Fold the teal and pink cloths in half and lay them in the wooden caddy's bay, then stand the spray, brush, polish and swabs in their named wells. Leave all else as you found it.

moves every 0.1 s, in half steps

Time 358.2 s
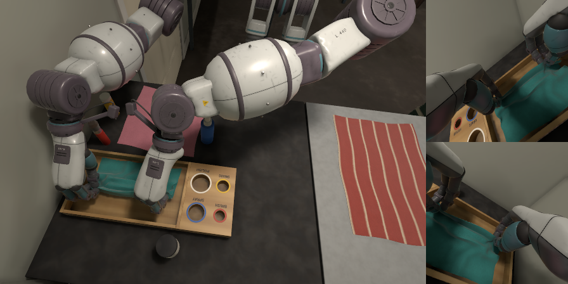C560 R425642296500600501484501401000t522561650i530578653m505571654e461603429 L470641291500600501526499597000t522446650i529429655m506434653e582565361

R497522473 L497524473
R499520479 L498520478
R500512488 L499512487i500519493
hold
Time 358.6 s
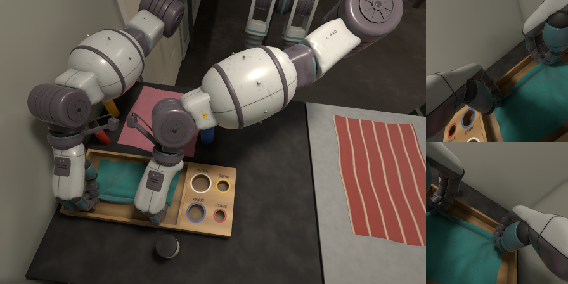C560 R424646292500600501484501401000t522561650i530578653m505571654e462601424 L469645286500600500527500596000t522446650i529430655m505435653e578565364

Lt502482493m501505498
R500498500
Lt502481492m501505497
Li500519492m501506497
hold
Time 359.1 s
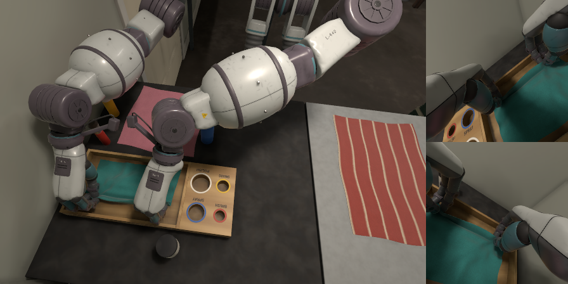C560 R424646292499600500484500401000t522561650i530578653m505571654e462601425 L469645286500600500527500596000t523446651i530430655m506435653e578565364

hold
R502502506 L502500506
R501504513 L501502513
R502506518 L502506518
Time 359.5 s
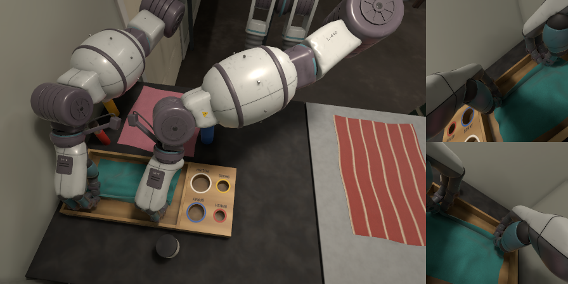C560 R425647293499600500484500401000t522561650i530578653m505571654e462602426 L469645288500600500527500596000t523446651i530430655m506435653e579566363

R500504519 L502506518
R500504519 L502506518
R500506519 L502504518e509500496
R501504513 L501504513e507498496
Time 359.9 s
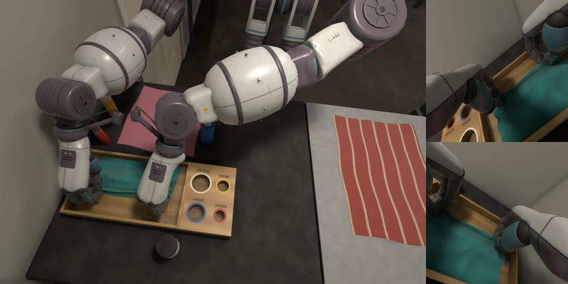C560 R425647297499600500484500401000t522561650i530578653m505571654e461604430 L470646291500600500527501596000t523446651i530430655m506435653e581567363

hold
L501504502502500499500
hold
hold
